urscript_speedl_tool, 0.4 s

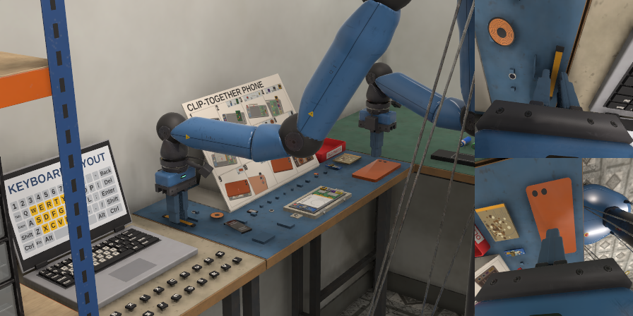R 381 646 1859, 0 100 0, 78 0 -63, 0. L -164 683 1531, 0 100 0, -62 0 -78, 17. Base. Camera 706, -1 33 94, 100 3 0

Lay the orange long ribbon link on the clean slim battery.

speedl(in_tool([0.000, 0.000, 0.000, 0.00, 0.00, 0.00]), a=5) # right
rq_move(255) # right
speedl(in_tool([0.002, 0.000, 0.005, 0.00, 0.00, 0.00]), a=5) # left
rq_move(232) # left
set_base([0.000, 0.000, 0.000])
